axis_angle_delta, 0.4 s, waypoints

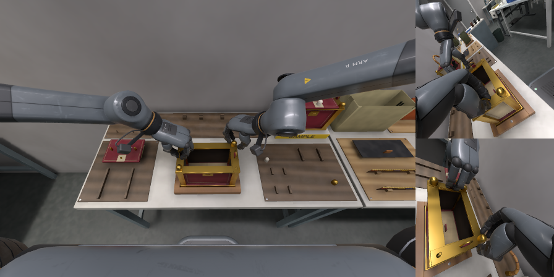R 439 -93 928, 1 0 -100, 74 67 0, 23, tips 16 27 123, 25 67 124, 6 67 124, -13 41 66. L 393 87 927, 1 0 -100, 0 100 0, 0, tips 16 -37 123, 24 -52 124, 6 -53 124, -14 -43 56. Base. Head 0 55. Camera 121 0 1406, 57 0 -82, 0 -100 0

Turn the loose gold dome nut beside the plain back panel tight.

right position: 0.2 0.2 0.0; rotation: 0.02 0.55 -0.84 0.6; gripper: 1.5; thumb: 0.0 0.4 0.0; index: 0.0 -0.4 0.0; middle: 0.0 -0.4 0.0; ring: 0.0 0.0 0.0
left position: 0.0 0.1 -0.5; rotation: 0.56 0.66 0.51 0.9; thumb: 0.8 -3.7 -2.0; index: -0.2 2.2 -1.2; middle: 0.0 1.8 -1.0; ring: 0.0 0.0 0.0
base: 0.0 0.0 0.0
head: 0.1 0.0
